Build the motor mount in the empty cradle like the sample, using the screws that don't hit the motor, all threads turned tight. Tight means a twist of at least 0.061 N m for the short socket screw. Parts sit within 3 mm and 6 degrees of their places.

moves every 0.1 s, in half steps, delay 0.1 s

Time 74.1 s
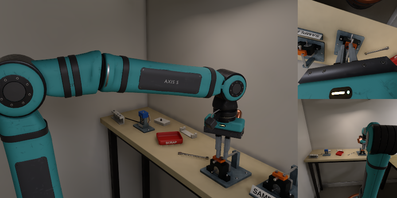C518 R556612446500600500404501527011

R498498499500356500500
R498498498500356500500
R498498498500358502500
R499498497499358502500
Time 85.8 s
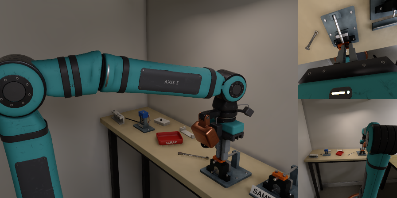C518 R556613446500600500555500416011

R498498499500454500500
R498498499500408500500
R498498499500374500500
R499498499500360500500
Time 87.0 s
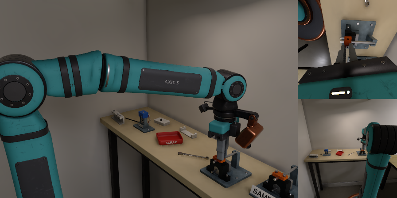C518 R556613446500600500555500583011

R499498498500356500500
R498498499500356500500
R498498498500356500500
R498498498500356500500
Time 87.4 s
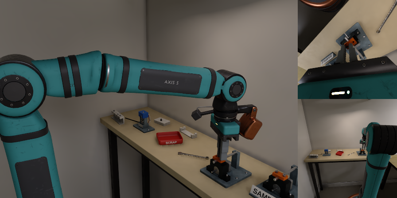C518 R556613446500600500465500594011

R499496497500356500500
R498496499500356500500
R497496497500356500500
R496498498500356500500
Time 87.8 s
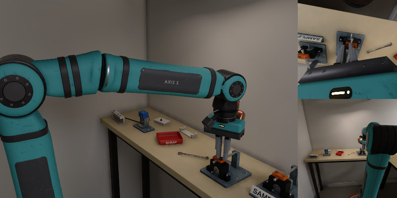C518 R556613446500600500412500547011

R497498499500356500500
R498498498500356500500
R498498498500356500500
R499498498500356500500
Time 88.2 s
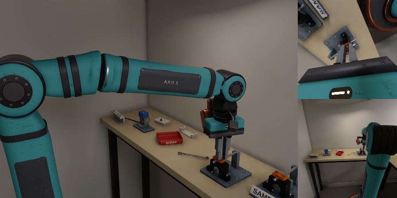C518 R556613446500600500410500456011

R498498499500358500500
R498498499499356502500
R499498498498356501500
R499498498500364500500
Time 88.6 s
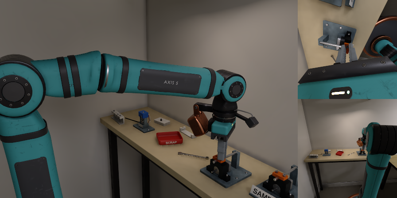C518 R556613446500600500472500404011

R498498499500402500500
R498498498500456500489
R498498498500530500500
R498498498500588500500
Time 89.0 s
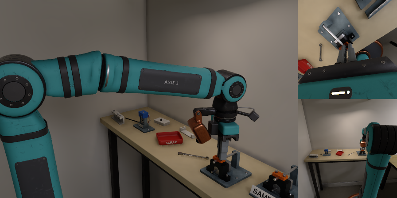C518 R556613446500600500513500401007

R498498498500626500500
R498498498500640500500
R498498499500644500500
R497498499500644500500
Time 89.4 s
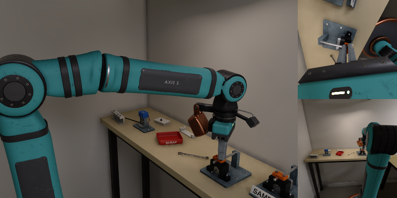C518 R556613446500600500447500415007

R499498498500644500500
R498498499501644498500
R496498498501644498500
R497498497501644498500
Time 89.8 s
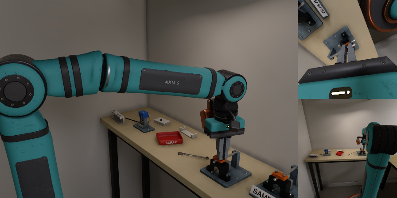C518 R556613446500600500401500483007

R498498498500644500500
R498498498500644500500
R497498499500644500500
R497498499500644500500
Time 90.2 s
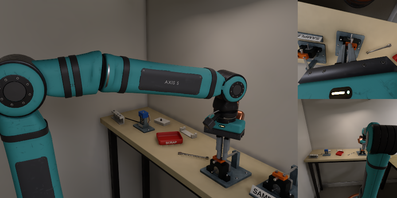C518 R556613446500600500421500562007

R497498497500644500500
R498498499500644500500
R498498499500644500500
R498498498500644500500
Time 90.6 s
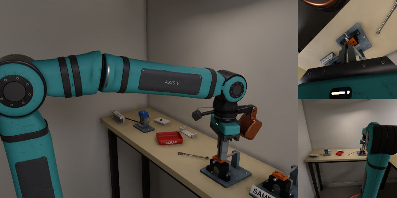C518 R556613446500600500493500600007

R498498498500644500500
R498498499500644500500
R497498499500644500500
R497498500500644500500
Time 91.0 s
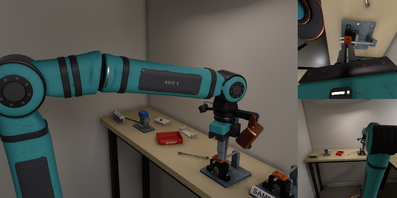C518 R556613446500600500577500564007

R498498499500644500500
R498498499500644500500
R498498499500644500500
R498498498500644500500
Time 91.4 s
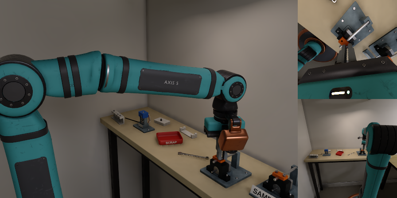C518 R556613446500600500600500496007

R498498498500644500500
R497498499500636500500
R499498498500596500500
R499498499500552500500
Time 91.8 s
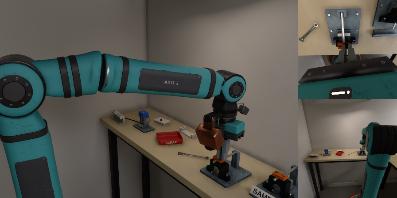C518 R556613446500600500566500425007

hold
hold
hold
hold
R497498498500500500510
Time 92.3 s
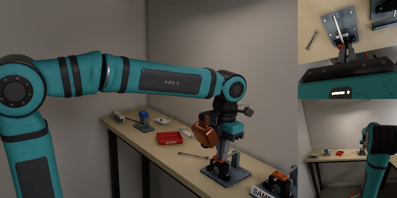C518 R556613446500600500555500416007

R497498498500500500505
hold
R498496499
R497488501501498496500
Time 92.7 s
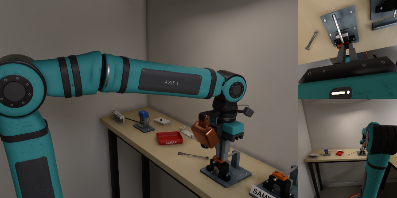C518 R556613446500600500555500416012

R495474504501494491500
R490466515503484481500
R482470531505472465500
R473480549508460450500
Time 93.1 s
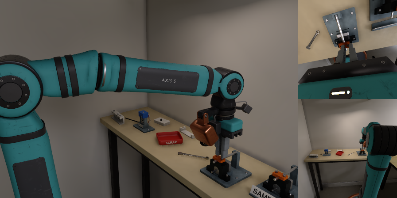C518 R556610447504600500557498418012

R465488562514452443500
R453494576516444445504
R439498591512434456500
R425500605506426468500
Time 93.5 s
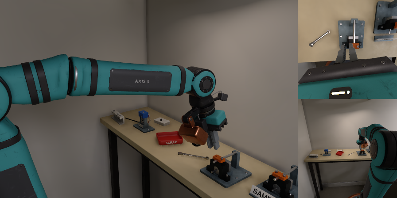C518 R551608456531594511574483434015

R416500611499422478500
R412504614492420484500
R411504612487420486500
R410504612484420489500
